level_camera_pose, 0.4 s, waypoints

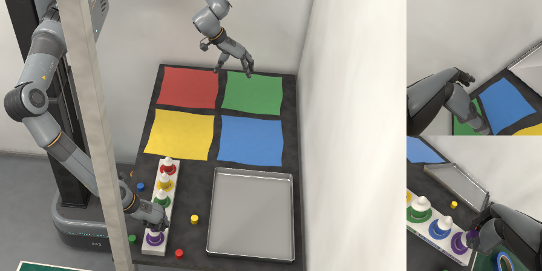R -127 1385 877, 1 100 0, 100 -1 -8, 17, tips 17 29 123, 25 63 125, 6 63 124, -13 42 57. L 131 1148 1364, 0 100 0, -100 0 9, 96, tips 17 13 122, 29 -106 123, 6 -107 125, -18 -107 121. Base. Camera 1492, 2 74 68, 100 -2 0
R468846469501600500600499492017t500500500i500500500m500500500r500500500 L533787591500600500400500509096t500500500i500500500m500500500r500500500 B500500500

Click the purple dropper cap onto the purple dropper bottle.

R468847469501600500600499492024t500497500i500504500m500504500r500499501
